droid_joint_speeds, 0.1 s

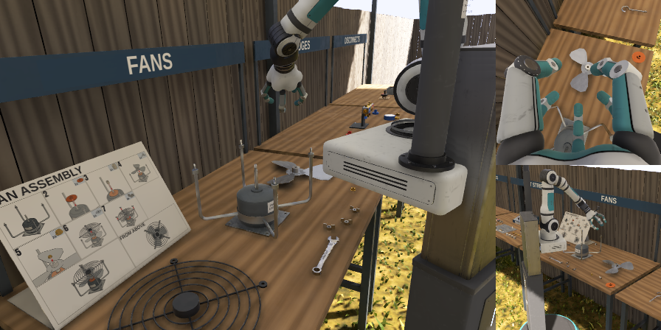R joints -27 -5 136 -61 47 -98, 497 40 343, 53 -45 -72, -79 5 -62, 77, tips 0 -54 147, 42 -14 147, 25 35 147, -25 35 147, -42 -14 147. Torso joints 791. Base. Camera -349 757 526, 78 -51 -35, -57 -82 -6

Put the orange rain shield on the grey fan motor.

[0.58, 0.30, -0.23, 0.51, -0.11, 0.24, 0.64, 0.000, 0.036, 0.000, -0.032, 0.011, 0.000, -0.021, -0.031, 0.000, 0.020, -0.031, 0.000, 0.032, 0.011, 0.000, 0.000, 0.000, 0.000, 0.00]
